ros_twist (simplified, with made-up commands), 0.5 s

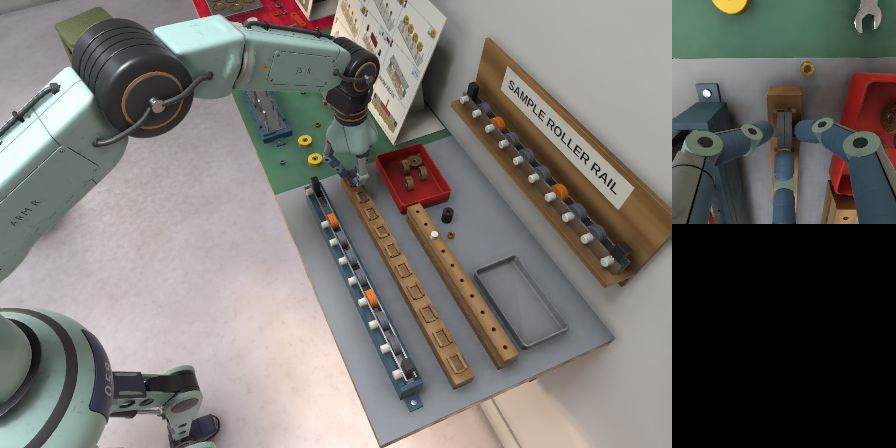R 611 187 64, 0 0 -100, 85 -52 0, 23, tips 0 -19 147, 17 10 147, -17 10 147. Base. Camera 363 -402 778, 19 55 -81, 92 -39 -5

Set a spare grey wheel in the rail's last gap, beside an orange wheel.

twist: {linear: {x: 0.000, y: -0.001, z: -0.001}, angular: {x: 0.00, y: 0.00, z: 0.00}}
gripper: {position: 0.000}
thumb: {thumb_x: 0.000, thumb_y: 0.014, thumb_z: 0.000}
index: {index_x: -0.011, index_y: -0.008, index_z: 0.000}
middle: {middle_x: 0.010, middle_y: -0.005, middle_z: 0.002}
cmd_vel: {linear: {x: 0.000, y: 0.000}, angular: {z: 0.000}}
